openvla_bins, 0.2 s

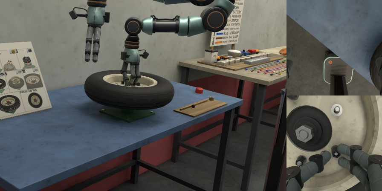R -59 -50 1565, -9 96 27, 60 26 -75, 10, tips 0 -14 146, 12 13 147, -12 13 146. L -158 -136 1220, -9 96 27, -1 -27 96, 126, tips 0 75 145, 12 -74 147, -12 -74 147. Base. Camera 528, 9 -96 -27

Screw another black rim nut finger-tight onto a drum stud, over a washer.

127 129 128 135 46 105 20 128 128 128 128 128 128 128 128 128 128 128 128 128 128 128 255 128 128 128 128 128 128 128 128 128 128 128 128
